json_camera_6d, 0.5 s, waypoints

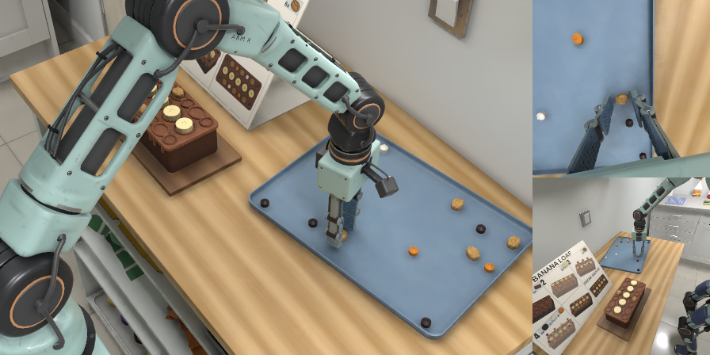R 128 85 1351, 0 69 73, -56 60 -57, 35. Base. Camera 1066, 0 -69 -72
{"arm": {"position": [0.128, 0.085, 1.351], "rotation": [0.827, 0.406, -0.388, -0.562, 0.601, -0.569], "gripper": 0.035}, "base": [0.000, 0.000, 0.000]}

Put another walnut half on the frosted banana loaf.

{"arm": {"position": [0.128, 0.086, 1.353], "rotation": [0.827, 0.406, -0.388, -0.562, 0.601, -0.568], "gripper": 0.022}, "base": [0.000, 0.000, 0.000]}
